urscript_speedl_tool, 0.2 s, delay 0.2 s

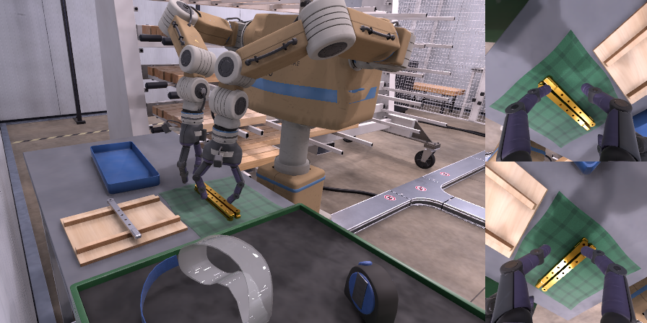R -128 390 854, -3 100 -9, 31 9 95, 48, tips 0 -33 146, 0 32 147. L -44 390 731, -9 100 0, -99 -9 5, 48, tips 0 33 146, 0 -32 147. Base. Camera 459, 2 37 93, 100 -5 0

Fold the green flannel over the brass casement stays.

speedl(in_tool([0.064, -0.038, -0.008, -0.01, 0.12, -1.11]), a=5) # right
rq_move(156) # right
set_thumb([0.000, 0.000, 0.000]) # right
set_index([0.000, 0.000, 0.000]) # right
speedl(in_tool([0.060, 0.037, -0.013, -0.01, 0.16, 1.11]), a=5) # left
rq_move(157) # left
set_thumb([0.000, 0.000, 0.000]) # left
set_index([0.000, 0.000, 0.000]) # left
set_base([0.000, 0.000, 0.00])
